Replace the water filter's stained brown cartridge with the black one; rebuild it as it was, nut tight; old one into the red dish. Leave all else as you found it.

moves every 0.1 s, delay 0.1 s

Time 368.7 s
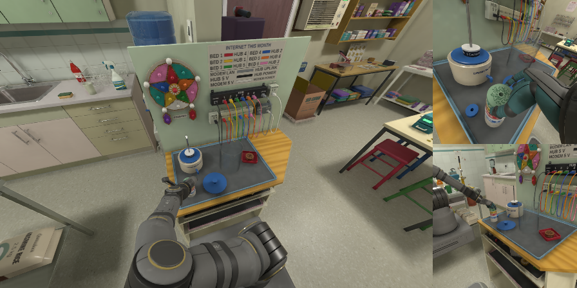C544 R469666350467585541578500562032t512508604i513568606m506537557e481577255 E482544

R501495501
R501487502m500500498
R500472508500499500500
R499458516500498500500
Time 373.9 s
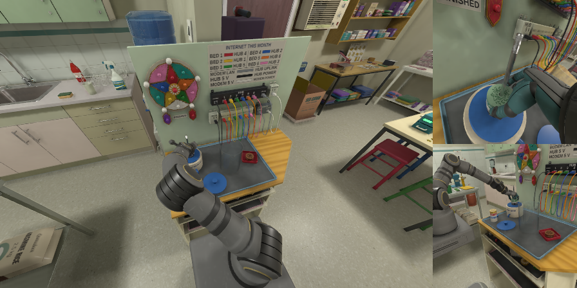C544 R465657399461585536568500573035t513506604i513570606m506537553e482580296 E482544

Rt500495500i500506500m500500501
Rt500496500m500500504
Rm500500505
Rm500500505
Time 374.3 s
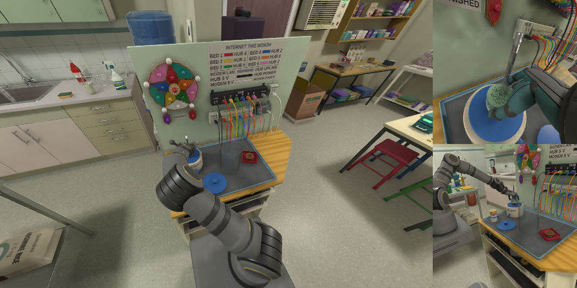C544 R465657399461585536568500573041t512503605i513575606m506537555e482580296 E482544

R503494498t500497500i500504500m499500505
R507485494
R512477487m500500502
R514475479500501500500
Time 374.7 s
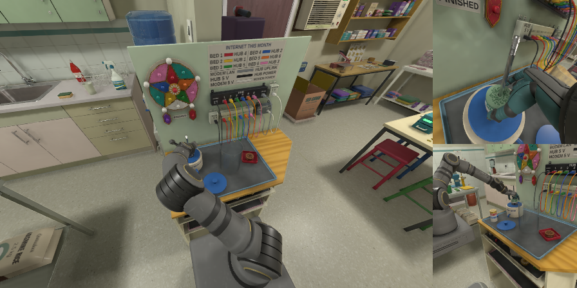C544 R466654398461585536568500573046t512499605i513580606m505536562e484576293 E482544

R514481467500503500500
R512491454500505500500
R510500444500506500500
R508508440500506500500
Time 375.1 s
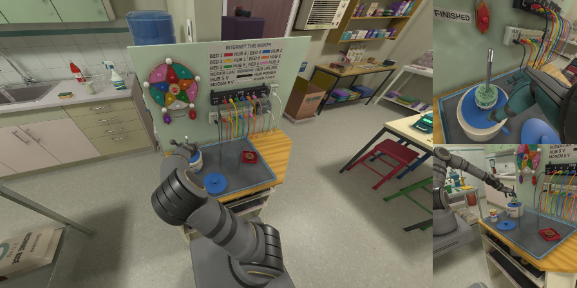C544 R470649388462585537570500572047t512499605i513580606m505536562e485571284 E482544

R506514439500507500500
R504518440500507500500
R503521441500506500500
R502523444500505500500
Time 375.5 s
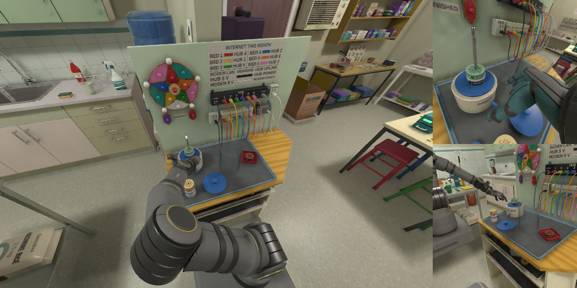C544 R472653365465585540576500565047t512499605i513580606m505536562e483573260 E482544

R501523451500504500500e503512461
R500521463
R499515477
R500509490
